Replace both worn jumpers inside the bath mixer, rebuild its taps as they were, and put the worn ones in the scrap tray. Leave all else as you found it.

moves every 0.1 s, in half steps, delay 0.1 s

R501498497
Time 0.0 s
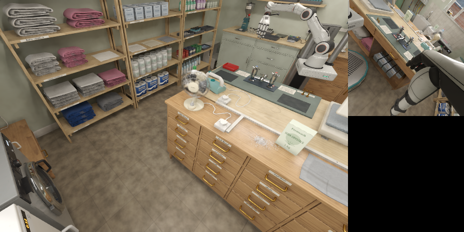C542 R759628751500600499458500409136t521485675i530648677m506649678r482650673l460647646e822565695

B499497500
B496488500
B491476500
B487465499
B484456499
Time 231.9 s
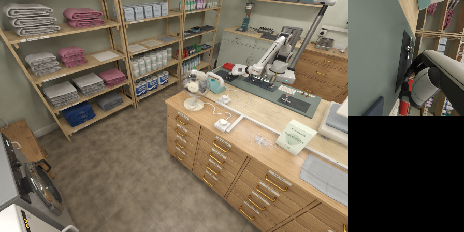C542 R662697639515556582402500518005t525547654i526583656m509564589r486561580l469560573e755606642

R501504502
R501504502
R501502502
R503502501
R503498501
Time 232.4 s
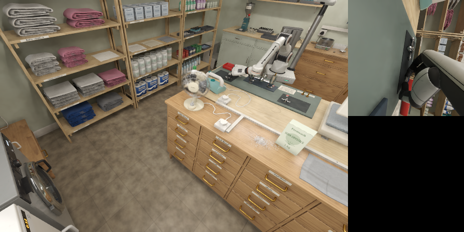C542 R662698639515556582402500518005t524547654i526583656m509564589r486561580l469560573e755607642

hold
hold
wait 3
Rt500503499i500497498
Rt499500500i500499500
Rt500499500i500501500
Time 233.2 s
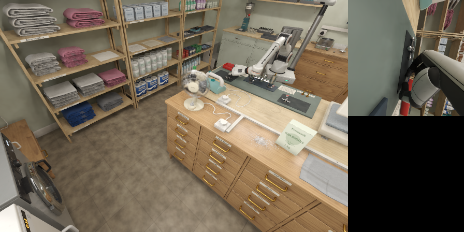C542 R662698639515556582402500518006t524546654i525583656m509564589r486561580l469560573e755607642

Rt500498500i500502500
Rt501498500i500502500
Rt501497500i500503500
Rt500491501i499510500m500499506r500499502l501497503
Rt499485503i498514500m500499508r500497509l500498504
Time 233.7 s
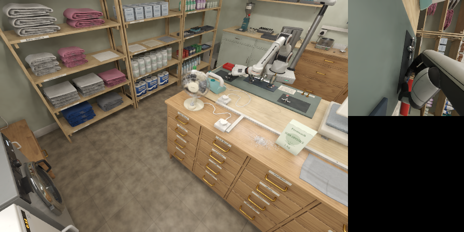C542 R662698639515556582402500518011t524543654i525586657m509564589r486561580l469560573e755607642

Rt498484503i498512500m500499508r500499507l501497508
Rt499487501m500500508r500499504l501499504
Rm500499508r500500503l500500502
Rl500500502
Rt501506499m500500504r500500503
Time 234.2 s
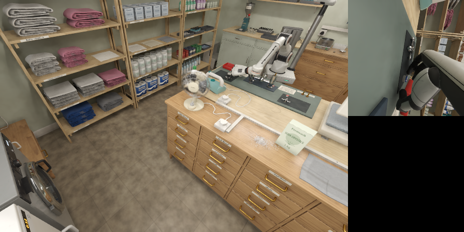C542 R662698639515556582402500518035t523524656i523600657m509562603r486558588l469557579e755607642

R501496502t501508499r500500503l501500502
Rt500508499m500500501r500500503l501500502
Rt501506498l501500502
R500494500t501506498r500499502
R502494499t501502499l500499502
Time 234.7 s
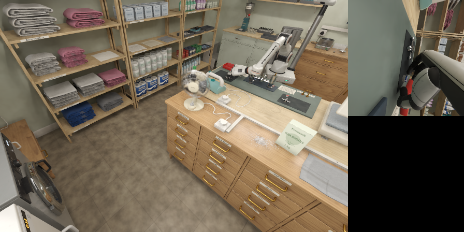C542 R662698639515556582402500518027t523533655i523600657m509562606r486558592l470557583e755606642

R503490501498500501500r500499501
R501484502t500499500
R502470504494500500500
R502456504490502502500l501500500
R502436504482504503500
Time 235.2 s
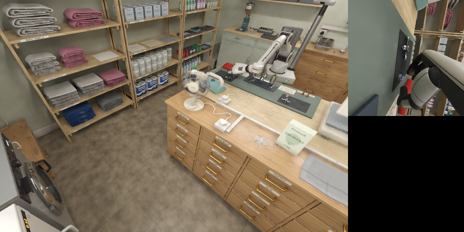C542 R662693639515558580402500518026t524533654i523600657m509562606r486557594l469556585e756604644

R503420503476506503500
R503410503471506508500
R507412501469508508500
R512422497470508506500
R520428492468508506500
